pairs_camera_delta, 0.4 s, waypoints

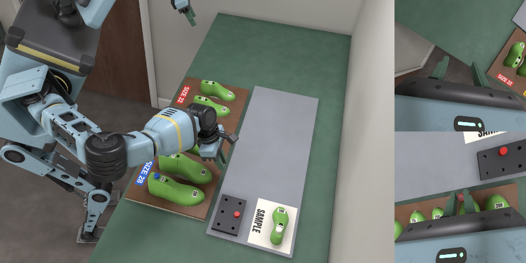R 78 102 1263, 33 70 63, -30 72 -63, 16. L -19 -468 1643, 42 59 69, 4 75 -66, 53. Base. Camera 1099, 0 -67 -74

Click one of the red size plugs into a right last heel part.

R: position x=-29 y=-116 z=+89 grip=-16 | L: position x=+0 y=+0 z=+0 | base forward=+0 left=+0 turn_left=+0.0
